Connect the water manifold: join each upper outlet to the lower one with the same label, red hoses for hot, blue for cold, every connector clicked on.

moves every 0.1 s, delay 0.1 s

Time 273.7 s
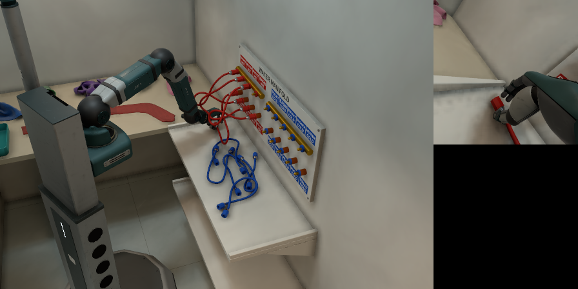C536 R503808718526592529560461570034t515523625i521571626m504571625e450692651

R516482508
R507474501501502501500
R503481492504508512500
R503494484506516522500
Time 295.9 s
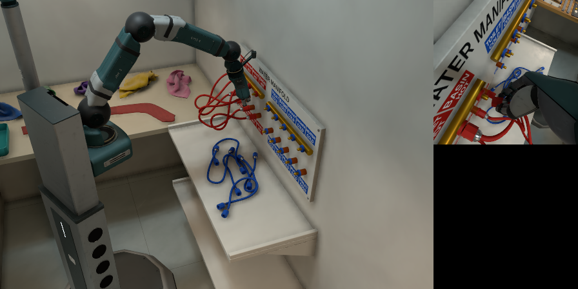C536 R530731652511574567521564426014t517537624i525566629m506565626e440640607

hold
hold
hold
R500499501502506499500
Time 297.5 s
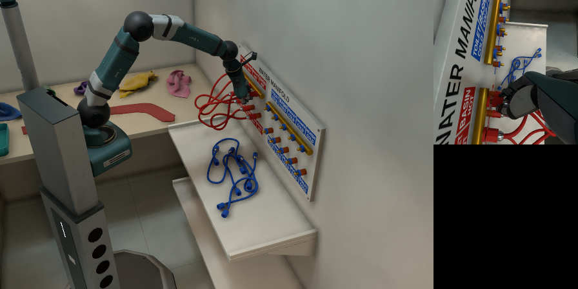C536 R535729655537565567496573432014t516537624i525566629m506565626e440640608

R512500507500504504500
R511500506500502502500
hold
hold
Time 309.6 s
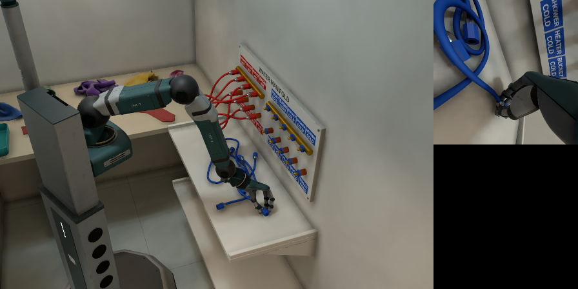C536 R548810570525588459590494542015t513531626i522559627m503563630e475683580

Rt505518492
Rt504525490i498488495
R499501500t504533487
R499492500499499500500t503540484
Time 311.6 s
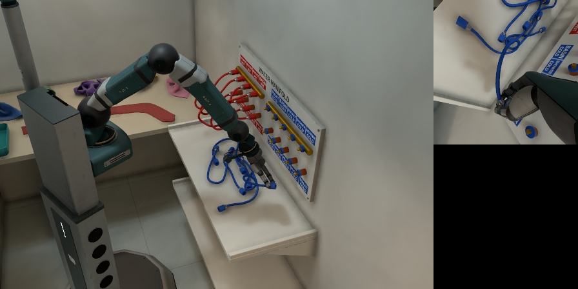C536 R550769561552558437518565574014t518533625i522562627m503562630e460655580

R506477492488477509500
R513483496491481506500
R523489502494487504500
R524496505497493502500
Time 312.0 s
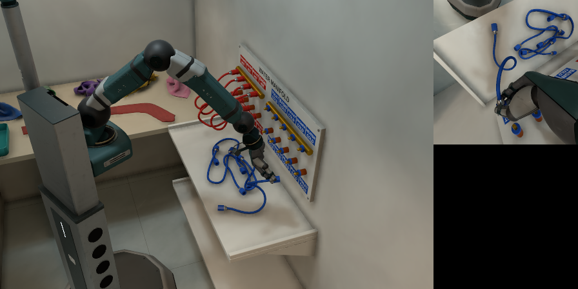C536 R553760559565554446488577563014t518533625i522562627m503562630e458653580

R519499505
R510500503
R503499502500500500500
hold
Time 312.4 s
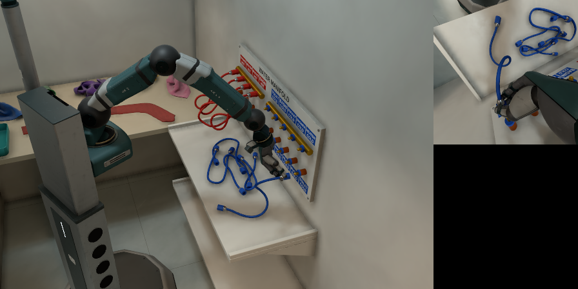C536 R561759561567554449483578560014t518533625i522562627m503562630e462657580

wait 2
R500500500
hold
R502500500498496501500
R504499499497492504500
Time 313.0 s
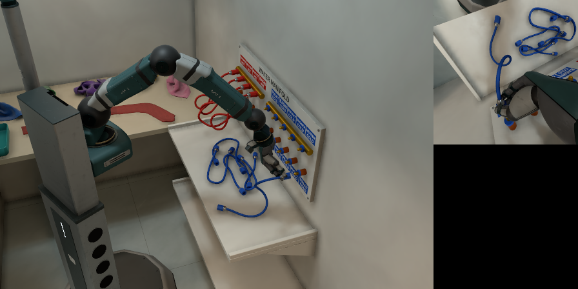C536 R561759561567554449482578560014t518533625i522562627m503562630e462657580

R506498499496490505500
R507497499496489505500
R508498501497491504500
R509499502
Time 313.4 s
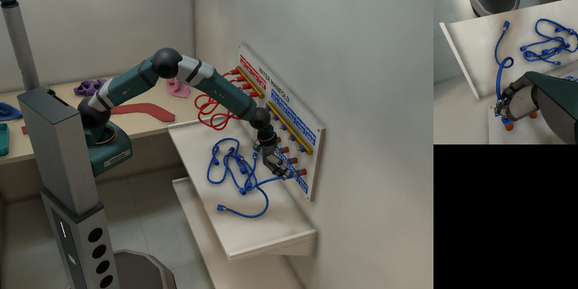C536 R564758561570556456469580551014t518533625i522562627m503562630e463659580

R510500503500499501500
R509499503500499502500
R510498502499497504500
R512497502499495506500
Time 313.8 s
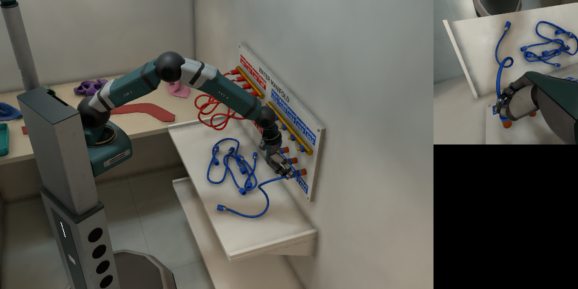C536 R567758562570558458464579550014t520534624i522563628m503562630e466663580

R515497502499494507500
R514497501499495506500
R513497501500497503500t494530486
Rt490529486
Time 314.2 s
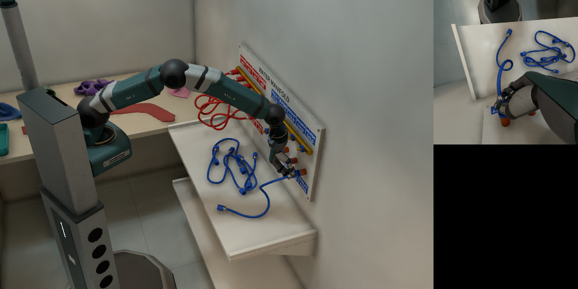C536 R570758563566565462452575546012t524539623i522568628m503563630e469669580

Rt489528485
hold
hold
R510498502
R510496501
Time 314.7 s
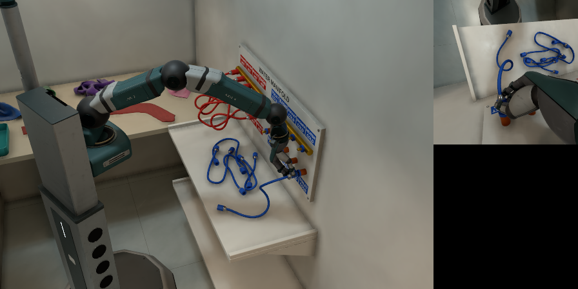C536 R570758562565566462452574546012t523540623i522570628m503564630e470670580

hold
R509496501
hold
hold
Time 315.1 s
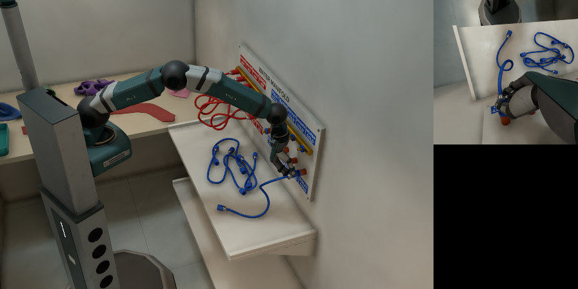C536 R570757562565566462451574546012t523541622i522570629m503566630e470670580

R510496501
R511495500
R511495500
hold
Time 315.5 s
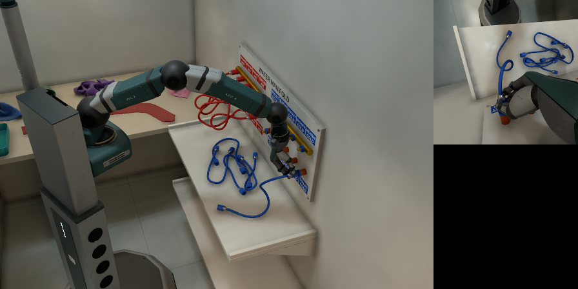C536 R570757562565566462451574546013t521541622i523571629m503567631e470670580

hold
R508498501500500498500
hold
hold
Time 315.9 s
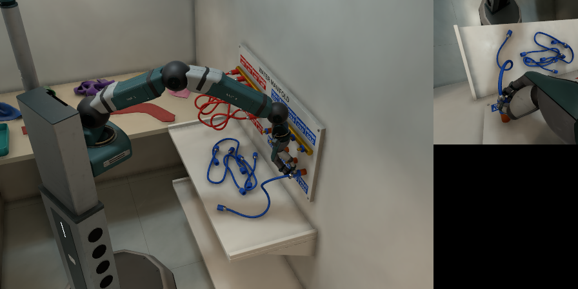C536 R571756562565566462451574546012t518542622i523570629m503569631e470671580

hold
R502502502500502494500
R497506502500505491500
R494506501501505491500
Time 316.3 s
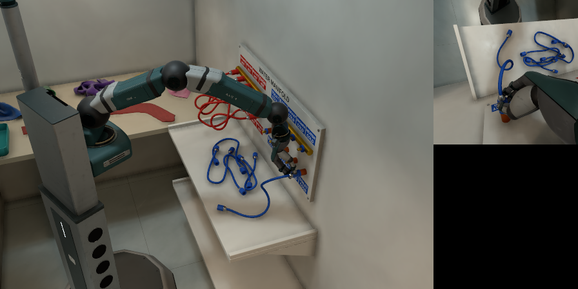C536 R571757562566564462453575547012t517542622i523569629m503568631e470669580

R493505500501504493500
R494503499
hold
R496502500
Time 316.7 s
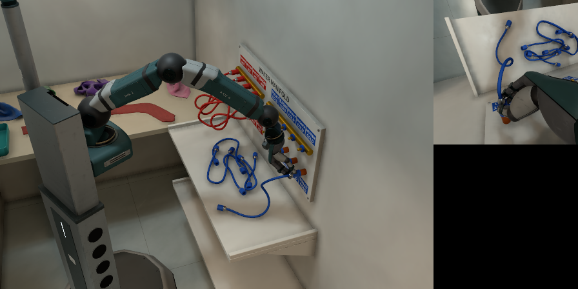C536 R569758562570558458464579549014t513537623i522565628m503566631e466664581

R496502500500500501500
Rt504523490i499484495m501486495
Rt501508498i500495499m501495499
Rt500499500i500501500m500501500
Rt499498500i500504500m500504500
R495500499t499497499i500506499m500506499
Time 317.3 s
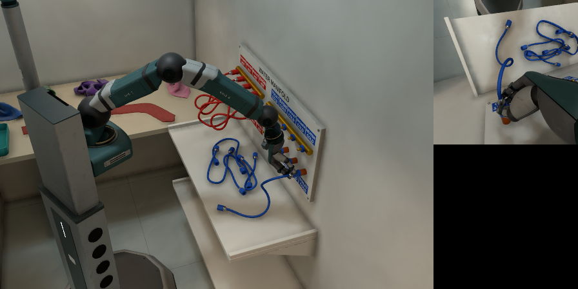C536 R569758562570558458464579549017t514534624i522565628m503566631e466663581

R487496502501501500500t501487500i499511498m501512497
R475493505502504499500t502485500i499506498m501506496
R460495505504512498500t502490500i499501498m501501496
R448503502508521497500t501499500i500497499m501497497
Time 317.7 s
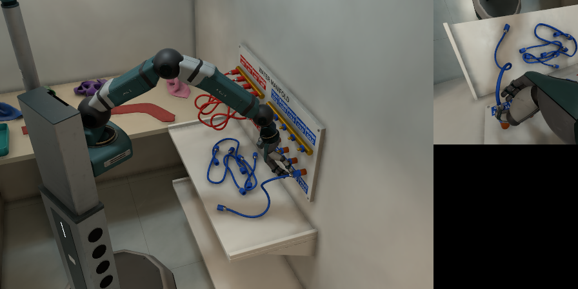C536 R563757563569558457466579551036t514523624i521574626m503575628e463658581

R447513498510528496500t501503501m501497499
R450520495512532495500i500498500
R453524495513533495500m500498500
R454525496513533494500t500501500
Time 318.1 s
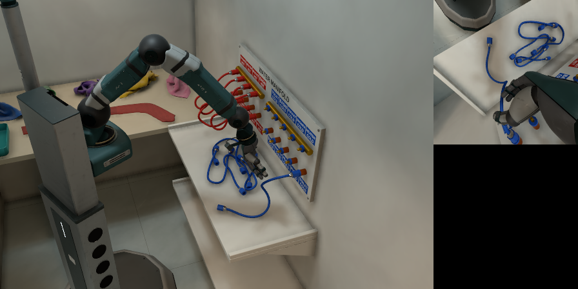C536 R539762562551562440499570571034t515522625i521571625m504572626e452647581

R456530501514532493500
R459537507515531491500
R463544516515528488500
R466549523516526486500
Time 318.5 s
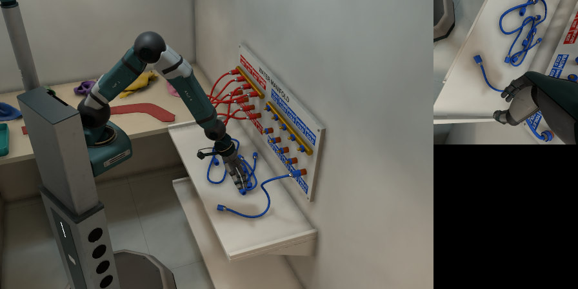C536 R522774562532569435535555576033t515523624i521570625m504571626e451646580

R469549529518524486500
R472546535520522486500
R479534545522520488500
R485523555524517491500
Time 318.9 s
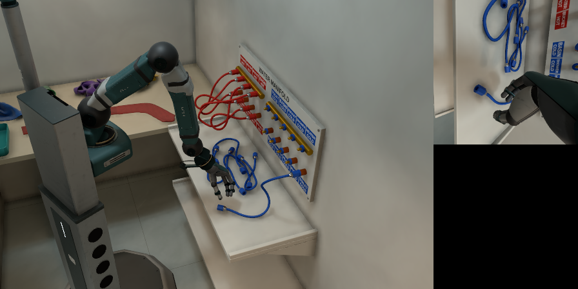C536 R508795573525579444570526567033t515523624i521570625m504571626e462657583

R491511562525514495500
R495504565524512498500
R498500566524511501500
R498499567524511502500
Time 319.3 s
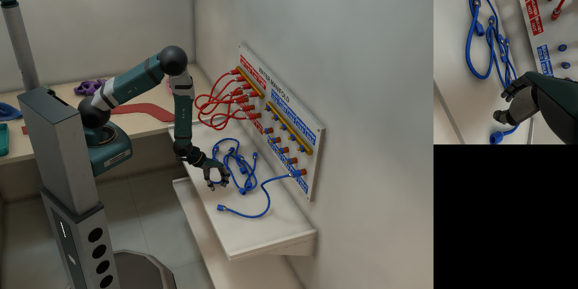C536 R503801601521594472585496552033t515523624i521570625m504570625e466664599

R498499567525511503500
R498500567525511504500
R498500566524511506500
R498500565524511507500
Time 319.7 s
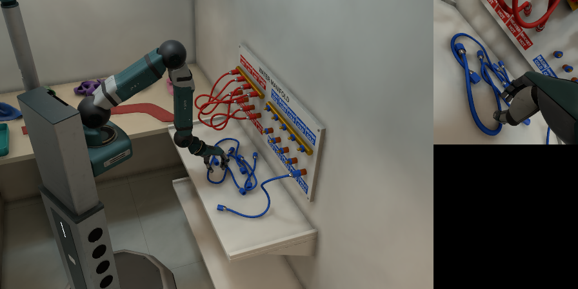C536 R502802626515599500592486536033t515523624i521570625m504570626e464665610

R498500562523511507500
R498501557521510507500
R498500545516508506500
R498500531511505505500
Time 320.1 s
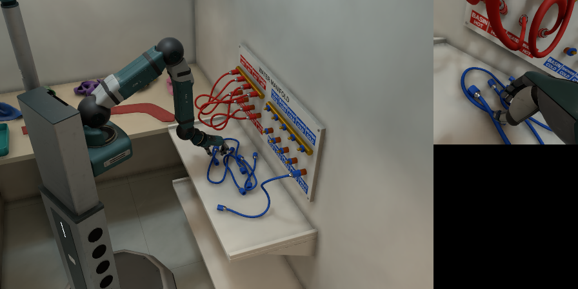C536 R501802652507595530598487517033t515523624i521570625m504570626e461669623

R498500516506503503500
R499500506
hold
hold
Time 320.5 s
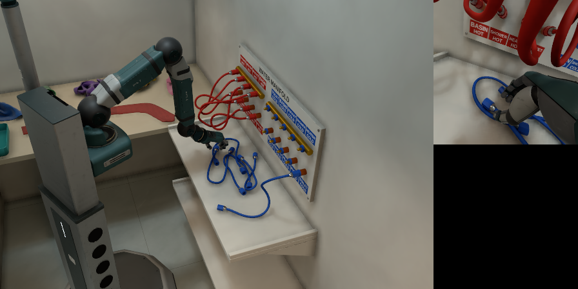C536 R501802661504592539599491511033t515523624i521570625m504570626e459670627

R502510511498496499500t500499500i500501500m500501500
R504519521496493499500
R504521519497494500500
R502516510
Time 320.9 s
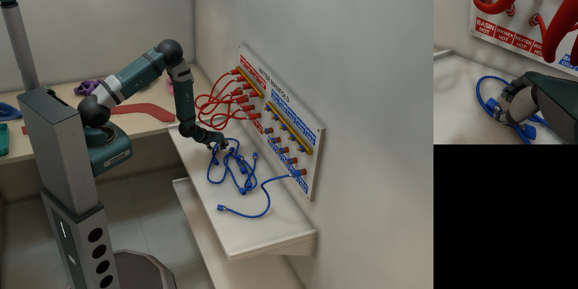C536 R501806665503593537598491516034t515523624i521571625m504571626e460674630

R500509503500499500500
hold
hold
Rt500507500i500493500m500493500
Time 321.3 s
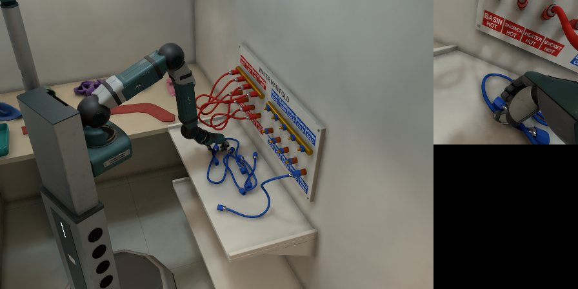C536 R502810668502593536598491519034t515523624i521571625m504571626e461678632

Rt501514500i500489501m500486500
Ri500489501
Ri500489500
Rt500511499i500485498m500494499
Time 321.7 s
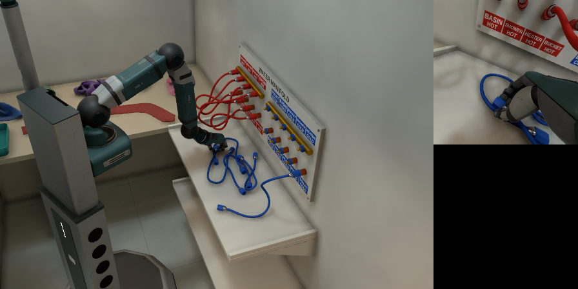C536 R501809668502593536598491519021t515527626i521565627m504561626e460678632

Rt501518497i500484496m500492497
Rt502526494m500490496
Rt503534489m501489495
Rt503536488m501489494
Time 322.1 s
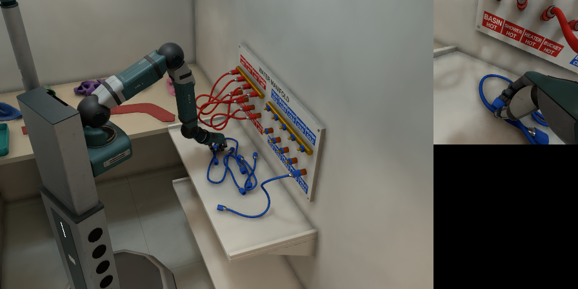C536 R502809668502593536598491519018t514527627i523561628m503558626e460677632

Rt503538486m501488493
Rt502539485m501486492
hold
hold
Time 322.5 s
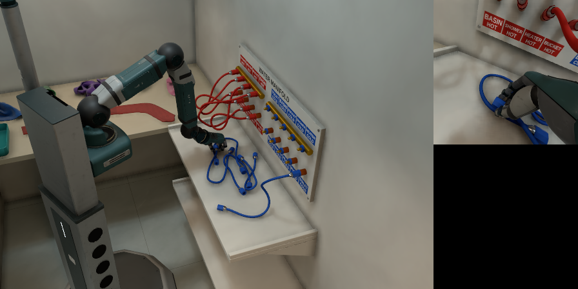C536 R501809668502593536598491519016t514530626i523563628m504559625e460677632

Rt501509497m500498500
R501502499t502514494m500496499
R501494496501501500500t503517493m500494499
R500484490502503499500t504523491m501492498
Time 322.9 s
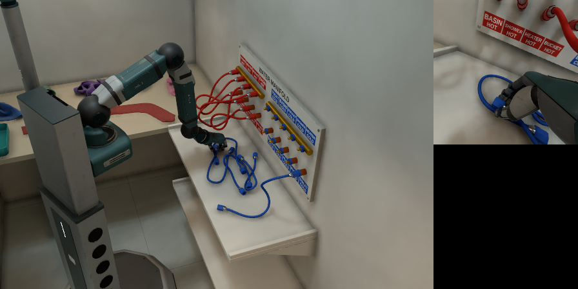C536 R502809668502593536598491519017t514529626i523562628m504559626e460677632

R498479477508509497500t505529488m501491497
R496482464514515496500t506535486m501489495
R495491457517518495500
R495497455518519496500
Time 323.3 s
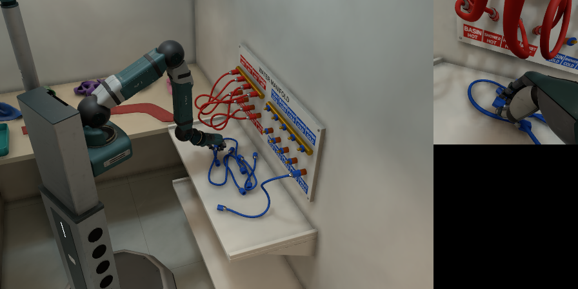C536 R501801658512587548599486502015t515532624i524564628m504560627e461673627

R498486458516519500500
R503467464511517505500t500504500
R508450477504511511500t499507500
R510441491497506515500t499511499
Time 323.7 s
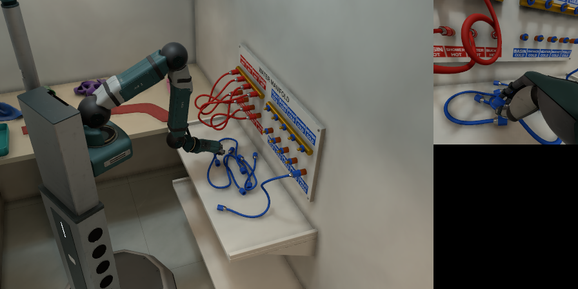C536 R501792642523577559596491475016t515530626i523563628m504559627e465671618

R511437498494502517500t501523496i498489497m500494497
R511435500493501518500t503533491
R512435500493501518500t506540485
R512436500493501518500
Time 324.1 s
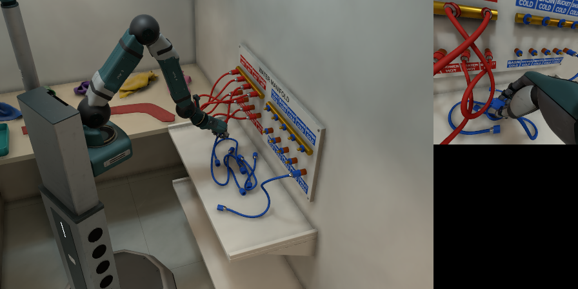C536 R505766641505585552595512471015t512530627i523561628m503559627e443642607

R512437500493501518500
R512436501493501518500t503504498
R512436502493501517500t505505496
R511437503494500515500t507508495m501489496
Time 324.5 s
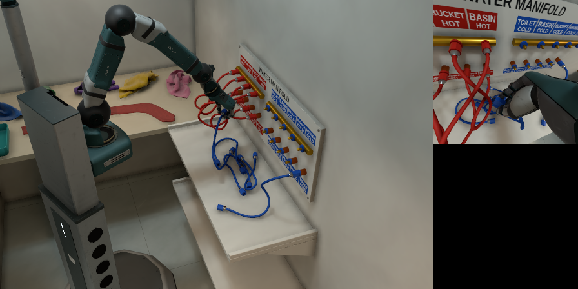C536 R510736641481588543588535467016t514529626i522561628m503559627e425631599

R509438506496499510500t507515493m500494498
R507439510498498504500t507525490m500497498
R504439515501496496500t505530489
R501440519504495490500
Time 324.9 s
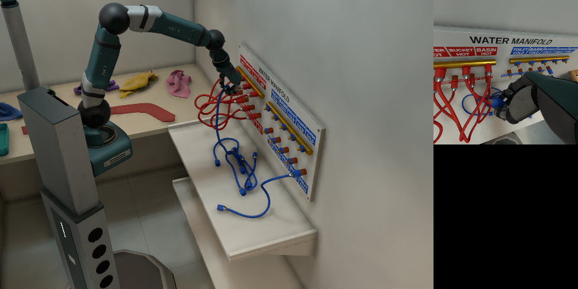C536 R512713644474588540585541467015t518530624i522562628m503558626e422629598

R498441522506494486500
R498442523507494484500
R498450520506495485500
R499460516505496488500
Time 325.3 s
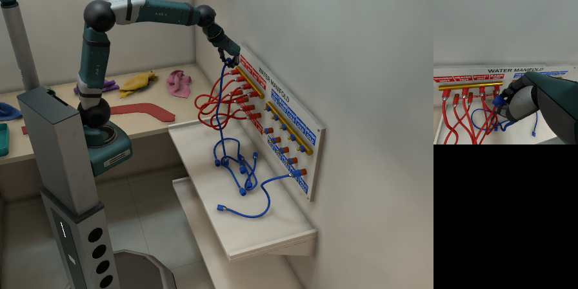C536 R512689652489588545594524477015t518534623i523566629m503561627e411626595

R500477510503498493500
hold
hold
Rt501524490m500494497
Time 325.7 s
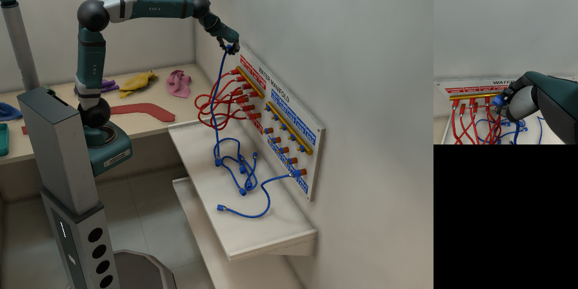C536 R512681656495587548597517480015t518534623i523566629m503561627e407625594

R499500500t500524490
Rt499525490m501494497
hold
Rm501493497
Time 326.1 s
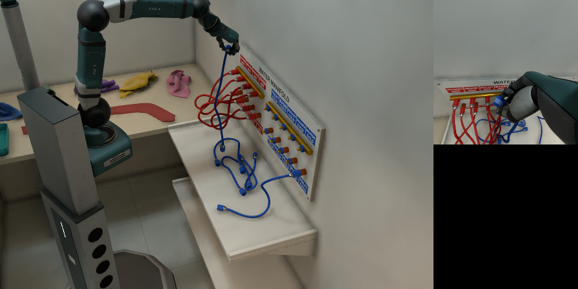C536 R512681656495587548597517480015t514535623i523566628m503564627e407625594

Rt505523491
hold
hold
hold
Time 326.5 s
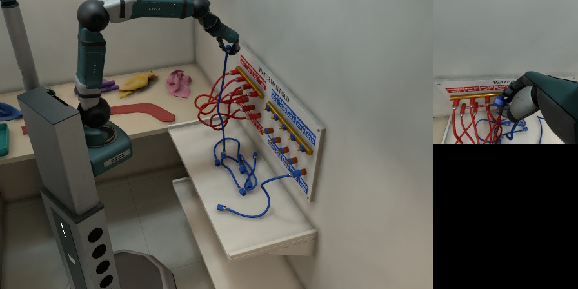C536 R512681656495587548597517480015t513535623i523566628m503565628e407625594

hold
hold
hold
hold
